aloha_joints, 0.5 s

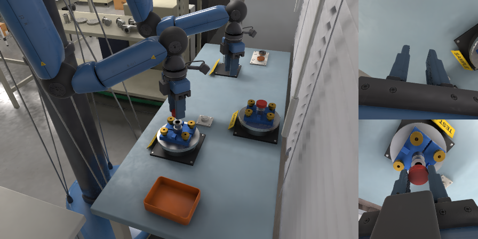R joints -28 0 112 0 -112 160, 388 -54 147, 0 -1 -100, -74 67 -1, 35. L joints 10 8 98 0 -107 -150, 479 287 129, 0 0 -100, 64 -77 0, 31. Torso joints 805. Base. Camera 654 -668 643, -31 72 -62, 93 36 -4
[0.178, 0.148, 1.719, 0.002, -1.862, -2.626, 0.33, -0.488, 0.004, 1.947, -0.007, -1.951, 2.796, 0.37, 0.805, 0.000, 0.000, 0.000]

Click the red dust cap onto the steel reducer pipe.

[0.178, 0.148, 1.718, 0.002, -1.862, -2.626, 0.33, -0.490, -0.007, 1.916, -0.007, -1.908, 2.798, 0.00, 0.805, 0.000, 0.000, 0.000]
